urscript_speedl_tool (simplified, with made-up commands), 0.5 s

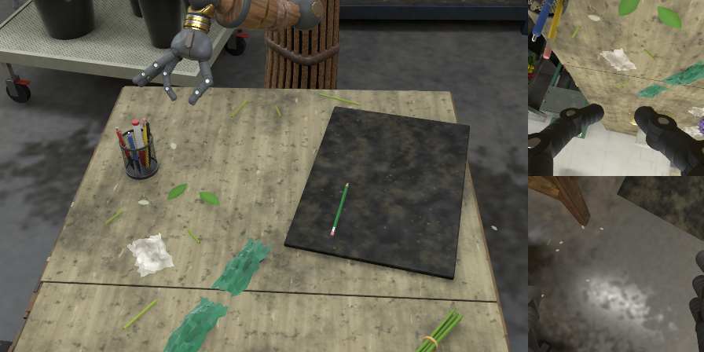R -686 847 1730, 5 93 -35, -92 -9 -38, 126, tips 0 -75 145, 23 74 147, 0 74 147, -23 74 147. L -215 816 1176, -23 71 -66, 97 16 -18, 26, tips 0 25 145, 23 -102 129, 0 -18 146, -23 -103 129. Camera 1927, -3 67 74, 100 4 0

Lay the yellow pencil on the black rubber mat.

right: speedl(in_tool([-0.001, -0.001, -0.001, 0.00, 0.00, 0.00]), a=5)
right: rq_move(0)
right: set_thumb([0.000, 0.000, 0.000])
right: set_index([0.000, 0.000, 0.000])
right: set_middle([0.000, 0.000, 0.000])
right: set_ring([0.000, 0.000, 0.000])
left: speedl(in_tool([0.055, -0.123, 0.036, -0.03, -0.12, -0.03]), a=5)
left: rq_move(206)
left: set_thumb([0.000, -0.003, 0.000])
left: set_index([0.000, 0.000, 0.000])
left: set_middle([0.000, -0.001, -0.001])
left: set_ring([0.000, 0.000, 0.000])
